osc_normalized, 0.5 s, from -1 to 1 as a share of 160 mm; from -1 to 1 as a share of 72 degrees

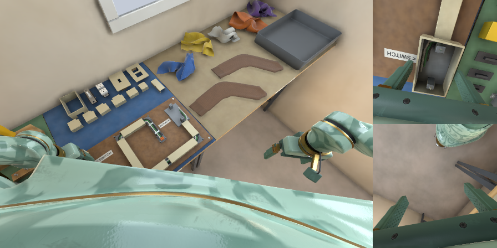R 277 -299 114, -1 0 -100, 0 100 0, 110. L 161 409 58, 0 1 -100, -73 69 1, 83. Base. Camera 92 9 644, 45 6 -89, 14 -99 0

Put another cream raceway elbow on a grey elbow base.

[0.000, 0.000, 0.000, 0.000, 0.000, 0.000, -1.00, 0.377, 0.265, 0.159, 0.000, 0.000, 0.000, -0.05, 0.000, 0.000, 0.000]
